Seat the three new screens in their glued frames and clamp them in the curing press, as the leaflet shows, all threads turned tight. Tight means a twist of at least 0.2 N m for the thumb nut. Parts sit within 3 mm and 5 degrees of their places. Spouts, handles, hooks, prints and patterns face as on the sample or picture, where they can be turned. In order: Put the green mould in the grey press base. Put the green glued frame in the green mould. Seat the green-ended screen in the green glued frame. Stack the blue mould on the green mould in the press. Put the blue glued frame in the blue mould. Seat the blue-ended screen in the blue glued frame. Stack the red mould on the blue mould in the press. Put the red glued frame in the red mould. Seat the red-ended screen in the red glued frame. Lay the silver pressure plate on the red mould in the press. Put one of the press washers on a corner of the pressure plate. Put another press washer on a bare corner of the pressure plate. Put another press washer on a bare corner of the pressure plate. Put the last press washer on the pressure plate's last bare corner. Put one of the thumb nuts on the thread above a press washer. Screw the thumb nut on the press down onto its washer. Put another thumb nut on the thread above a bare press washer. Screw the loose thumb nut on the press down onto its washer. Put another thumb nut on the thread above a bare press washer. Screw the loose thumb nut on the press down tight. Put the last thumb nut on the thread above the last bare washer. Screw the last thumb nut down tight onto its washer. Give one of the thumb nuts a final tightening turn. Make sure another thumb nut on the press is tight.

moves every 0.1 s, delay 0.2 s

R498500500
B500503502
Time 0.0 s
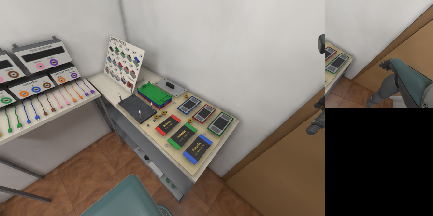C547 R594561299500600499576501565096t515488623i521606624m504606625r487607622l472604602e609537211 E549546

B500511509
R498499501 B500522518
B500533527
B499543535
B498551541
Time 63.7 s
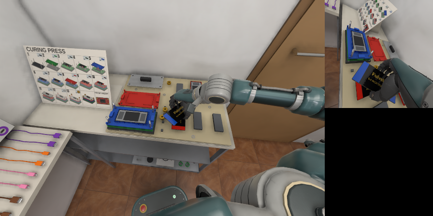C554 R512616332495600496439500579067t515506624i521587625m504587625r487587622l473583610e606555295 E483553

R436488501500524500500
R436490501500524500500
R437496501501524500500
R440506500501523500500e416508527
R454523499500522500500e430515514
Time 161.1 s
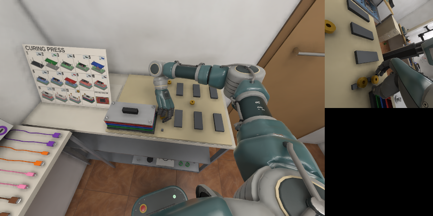C554 R500635338472594482555500416037t515521624i524573625m506573625r490540566l478539560e562569324 E483553

Rt500505500i500495500m500495500
Rt500504500i500495500m500495500
R499500499t500504500i500495500m500495500
Rt500504500i500495500m501500500
Rt500501500i500499500m500499500
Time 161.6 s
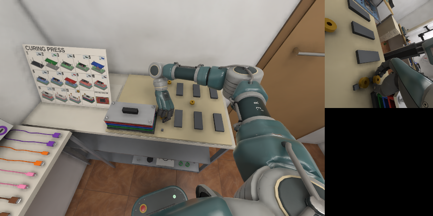C554 R500636338473595482555499416023t515528625i524565625m506567625r490540566l478539560e562570325 E483553

Rt500507498i499498499m500497499r500500499l501500499
Rt501512496i499495498m499493497r500500497l501500497
Rm500494498
R500499499t501511497m500493498r500500497l501500497
R500494499m500494498r500500497l501500498
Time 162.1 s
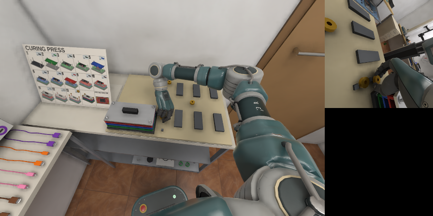C554 R500636338473595482555500416020t515530624i524564625m506565625r490540564l479539558e561570325 E483553

R500486499501501500500l500500498
R499475498502504501500r500500497l500500498e508487500
R498465496503507502500e515481498
R494456490504511502500r500501497l500501498
R488454482504513502500t501512497i499494499m500493498l500501498
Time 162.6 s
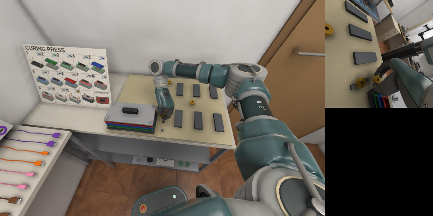C554 R500630338472595484553501415020t515530624i524564625m506565625r490540560l479539555e564567324 E483553

R479462472505513502500t501514496i499493498m500492497l500501498
R473474464505513502500t501515496i499492498r500501499l500501498
R472486463504512501500e501494500
R475496469503510501500r499501499l500501499e498497501
R484505481r499501499e498502501
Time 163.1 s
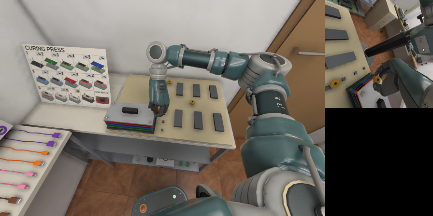C554 R491610327467594499532511406020t515530624i524563625m506565625r490541557l478541552e570559323 E483553

R493509492500502501500e500504500
R499507498
hold
hold
hold
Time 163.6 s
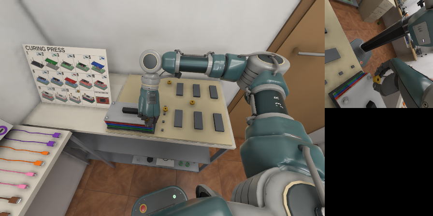C554 R485612319466594505522514403019t515530624i524563625m506565625r490542556l478542551e570559323 E483553

hold
R500501498502500500500
R502502498503500500500
R504502497504500500500
R504503498505501499500
R503503498505501499500
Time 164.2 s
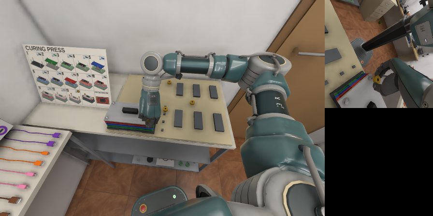C554 R485612319466594508522516404019t515530624i524563625m506565625r490542556l478542551e570559323 E483553

R502503498
R501503498501500500500
R500503499t502515496r500501499
R499502500
R499501502498500499500
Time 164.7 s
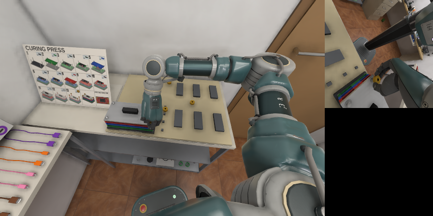C554 R487614319467593513522521405019t515530624i524563625m506565625r490542556l478542551e572559322 E483553

R498501503494500498500
R498501503490500497500
R498501502488500497500i498493498
R498502501490500498500t501513496i498494498m500494498
R499503500493500499500t501511497i499495498m500495498
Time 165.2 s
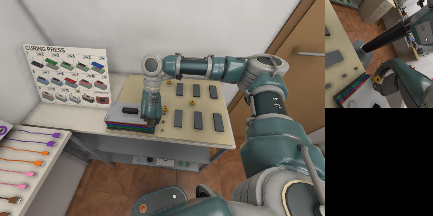C554 R487615320470595503522510403019t516530624i524563625m506565625r490543556l478542551e570561323 E483553

R499503499497500499500t501512496i499494498
R499503499499500499500t501514496i499494498m500494498
R499499499500500500500t501516495i499493498
R499499498502500500500
R499500498502500500500m499493498
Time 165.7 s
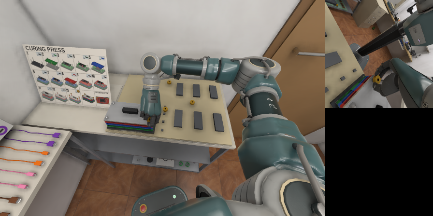C554 R486615320471596494522501403020t516529624i524563625m507564625r490543556l478542551e567563324 E483553

hold
hold
hold
R499500498501500500500t501513496i499494498m500495498
R499499498t500505499i499498499m500498499
R498499499502500495500t500499500i500501500m500501500
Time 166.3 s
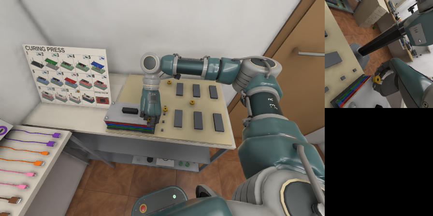C554 R486615320471596496522502403019t516529624i524563625m506564625r490543556l478542551e567562324 E483553

R497500499502500489500t500499500
R497501499502500487500t500499500i500502500m500502500
R497500499502500487500t500498500i500503500m500503500
R498500499502500487500t500496500i500504500m500504500
R498500499502500488500t499503500i499498500m501497500r500498510l501497509
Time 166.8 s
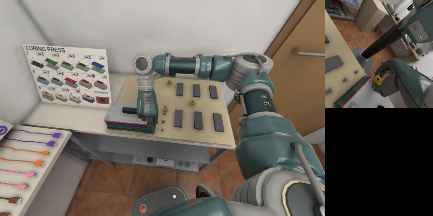C554 R486616320486599498523502403024t516527624i524565625m506566625r490543556l478542551e562561326 E483553

R498500499501500492500t499505499i499499500m501498500
R499501499t500512498i499495500m500495499r500499506l501499505
Rt501513497i499495499m500495498r500501497l500501498
Rt501509498i500496499r500500497l501500497
Rt501511497i500495498m500494498r500500497l501500498
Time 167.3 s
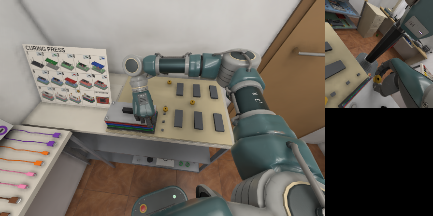C554 R486616320501600500523500403021t515530624i523565625m506566625r490541564l479539558e554559328 E483553

Rr500500497l501501498
R500500498501504500500t501513497i499495499m499494498l500500498
R500500498501525500500t501513496m500493498r500501497l500500498e521500495
R500500498500547501500t502515496i499494499r500501497l500500498e538498490
R501500498500557501500t502515495l500501498
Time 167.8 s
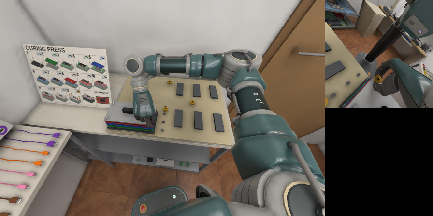C554 R487616320501600501508501400020t515530624i524564625m506565625r490541559l479540554e558560327 E483553

R500500498500559501500i499494498r500501498
R500500498500559501500t503513496l500501499e550498476
R500500498500557501500i499495498l500501499
R499500498500550501500t504512497m499493497e533487480
R499499498500543502500
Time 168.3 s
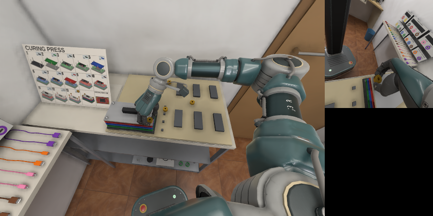C554 R486617320501600501416501446019t514531624i524564625m507566625r490542556l478541551e583558317 E483553

R499499498500539501500
R499500498500537501500t502514496i498493498m500493497
R499500498500536500500m500492497
R499499498500536500500
R499500498500538500500t502514496i499492498
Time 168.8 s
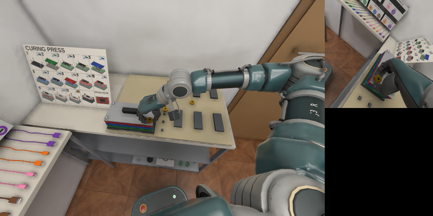C554 R486616320500600500400500510019t515531624i524565625m506565625r490542556l478541551e590554311 E483553

R499499499501541500500e491525506
R499499499501544500500
R499499499500550501500
R498499499500556501500t501511497i499493498m500494498
R498500499500558500500t500504499i500497499m500498499e438518528
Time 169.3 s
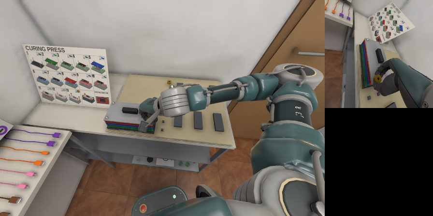C554 R486616320500600500435500576019t516531624i524565625m506565625r490542556l478541551e586562314 E483553

R498500499500554500500t499500500i500501500m500501500e438513522
R499499499501518499500t500499500i500502500m500502500
R500499499501472498500t501499500i500503500m500502500e531484492
R503500499500447499500t501499500i500503500m500502500
R502500499500442499500t500499499
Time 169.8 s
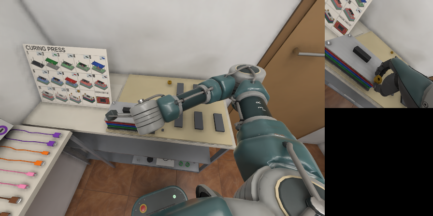C554 R486616319500600501495499600024t515529624i524566625m506568625r490542556l478541551e563569325 E483553

R500499499500445499500m500501500e549481472
R498499499500451500500t500499500
R498500499500455501500t500498500r500500501l500500501
R500500499500459501500r500498502l500499502
R500499500500462501500t500498500r500498506l501497503
